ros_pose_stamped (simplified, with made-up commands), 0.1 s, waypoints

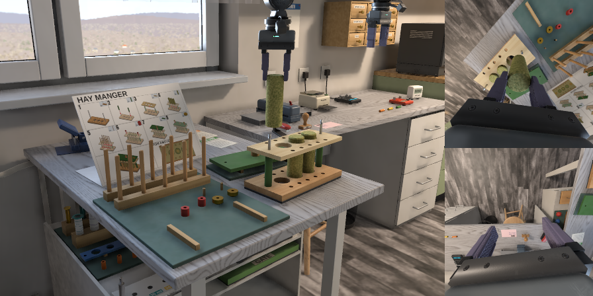R 254 -299 1152, 0 0 -100, 0 100 0, 94. L 219 384 1096, 0 0 -100, 84 54 0, 47. Base. Camera -493 1309 1253, 67 -68 -30, -71 -71 0
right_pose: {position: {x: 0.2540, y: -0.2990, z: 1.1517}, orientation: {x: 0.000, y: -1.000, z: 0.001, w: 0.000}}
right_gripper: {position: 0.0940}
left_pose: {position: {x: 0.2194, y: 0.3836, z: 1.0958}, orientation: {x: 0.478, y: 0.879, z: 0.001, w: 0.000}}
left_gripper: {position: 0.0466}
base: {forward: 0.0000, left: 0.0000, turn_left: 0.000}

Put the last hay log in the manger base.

right_pose: {position: {x: 0.2541, y: -0.2984, z: 1.1514}, orientation: {x: 0.000, y: -1.000, z: 0.000, w: 0.000}}
left_pose: {position: {x: 0.2116, y: 0.3554, z: 1.0876}, orientation: {x: 0.453, y: 0.892, z: -0.002, w: 0.001}}
left_gripper: {position: 0.0356}
base: {forward: -0.0005, left: 0.0001, turn_left: 0.000}
